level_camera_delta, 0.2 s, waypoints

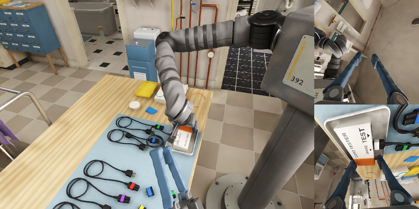R 89 622 565, 17 87 47, -94 -1 35, 69. L -12 382 261, -31 -49 82, -44 -69 -58, 33. Camera 662, -4 65 76, 100 6 0

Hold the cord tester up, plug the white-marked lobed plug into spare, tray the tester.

R500452500500500500500 L500500500500500500500
